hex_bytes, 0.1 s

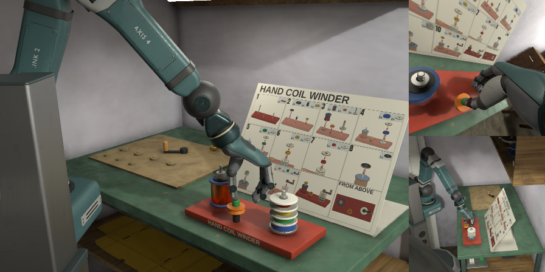R 78 410 912, -10 99 0, 99 10 4, 30, tips 16 20 126, 24 65 125, 6 65 125. Base. Camera 495, -1 29 96, 100 4 0

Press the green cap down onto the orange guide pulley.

8028037D18008008008257F8836804800800800800800800800800800
